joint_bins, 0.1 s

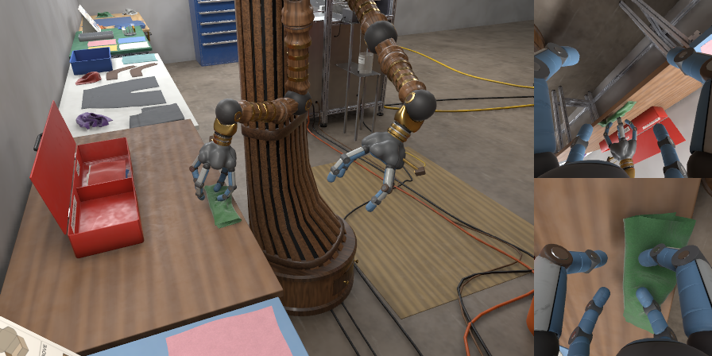R joints 80 -18 20 126 -4 -94 -99, -66 -610 893, -22 -22 -95, 98 -2 -22, 67, tips 0 -44 179, 43 0 178, 0 43 178, -43 0 179. L joints -49 60 -34 26 65 -74 -170, 406 -546 991, -44 -39 -81, 70 -72 -2, 160, tips 0 89 179, 90 0 179, 0 -90 179, -90 0 179. Torso joints 530. Base. Camera 643 -1505 1599, -41 76 -51, 89 46 -3

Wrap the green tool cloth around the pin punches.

128 127 128 129 128 128 129 90 128 128 128 129 128 128 128 128 128 128 128 128 128 128 128 128 128 128 128 208 128 128 128 128 128 128 128 128 128 128 128 128 128 128 128 128
